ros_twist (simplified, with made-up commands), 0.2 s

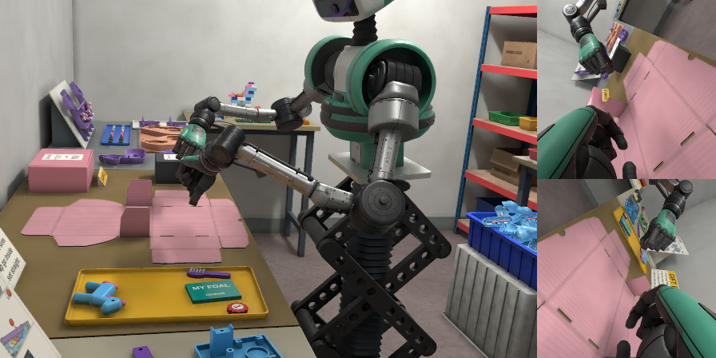R 482 -143 98, 43 14 -89, 0 99 15, 7, tips 18 31 106, 18 63 108, 6 43 74, -10 40 66, -22 39 60. L 478 140 100, 43 -15 -89, 0 99 -17, 7, tips 18 -31 107, 18 -62 108, 6 -43 75, -10 -40 66, -21 -39 59. Base. Camera 546 1434 495, -18 -95 -25, -98 17 6

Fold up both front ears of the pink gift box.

right_twist: {linear: {x: -0.208, y: -0.116, z: -0.010}, angular: {x: 0.02, y: 0.19, z: 0.03}}
right_gripper: {position: 0.007}
right_thumb: {thumb_x: 0.000, thumb_y: 0.000, thumb_z: 0.000}
right_index: {index_x: 0.000, index_y: 0.000, index_z: 0.000}
right_middle: {middle_x: 0.000, middle_y: 0.000, middle_z: 0.000}
right_ring: {ring_x: 0.000, ring_y: 0.000, ring_z: 0.000}
right_little: {little_x: 0.000, little_y: 0.000, little_z: 0.000}
left_twist: {linear: {x: -0.206, y: 0.116, z: -0.012}, angular: {x: 0.02, y: 0.20, z: -0.03}}
left_gripper: {position: 0.008}
left_thumb: {thumb_x: 0.000, thumb_y: 0.000, thumb_z: 0.000}
left_index: {index_x: 0.000, index_y: 0.000, index_z: 0.000}
left_middle: {middle_x: 0.000, middle_y: 0.000, middle_z: 0.000}
left_ring: {ring_x: 0.000, ring_y: 0.000, ring_z: 0.000}
left_little: {little_x: 0.000, little_y: 0.000, little_z: 0.000}
cmd_vel: {linear: {x: 0.000, y: 0.000}, angular: {z: 0.00}}
